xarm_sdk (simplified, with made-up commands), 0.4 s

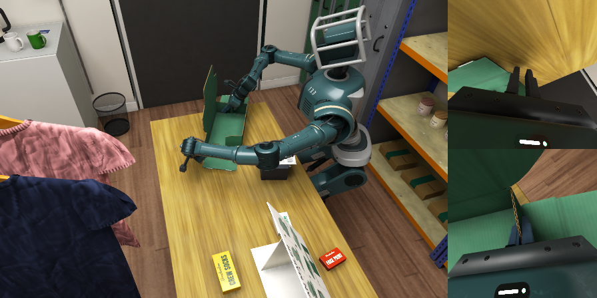R 521 -76 821, 58 0 -81, 0 -100 0, 2. L 588 265 830, 8 -61 -79, 84 -39 38, 13. Base. Camera 274 1269 1884, 13 -70 -70, -99 -17 -2
right.set_servo_cartesian([520.6, -75.9, 821.4, 180.0, -35.6, 0.2])
right.set_gripper_position(16)
left.set_servo_cartesian([588.1, 265.0, 830.4, 154.1, 28.4, 52.0])
left.set_gripper_position(103)
base.move(0.0, 0.0, 0.0)

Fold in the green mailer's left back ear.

right.set_servo_cartesian([520.6, -76.7, 815.4, 179.7, -36.0, 0.3])
right.set_gripper_position(0)
left.set_servo_cartesian([556.2, 231.5, 829.8, 149.6, 21.6, 43.2])
